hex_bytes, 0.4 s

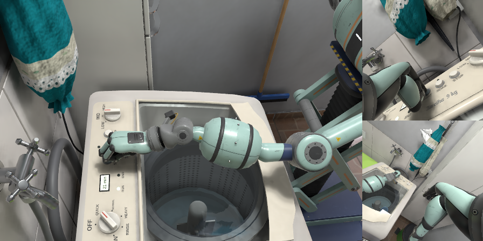R 283 310 830, 0 100 0, -99 0 -11, 96, tips 15 -12 123, 21 106 124, 4 106 125, -13 107 122. L -176 739 498, -56 82 -9, 82 57 11, 0, tips 21 -44 80, 17 -49 125, 6 -44 74, -10 -40 66. Camera 1754, 2 76 65, 100 -2 0

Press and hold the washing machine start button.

8008008008008008000008008008008008008008008008008008008007F775A474800800800FFF800800800800800800800800800800800800
